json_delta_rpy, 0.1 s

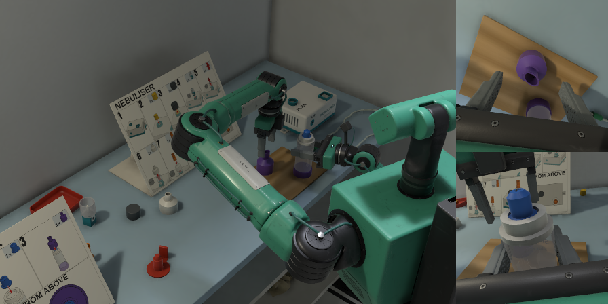R 574 -59 951, 79 61 -11, 61 -79 0, 51. L 622 24 954, 0 1 -100, 62 -78 -1, 78. Camera -721 915 2139, 70 -39 -60, -48 -88 2

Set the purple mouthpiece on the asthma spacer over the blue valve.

{"right": {"grip": 0.37}, "left": {"position": {"x": -0.2, "y": 0.8, "z": -14.0}}}
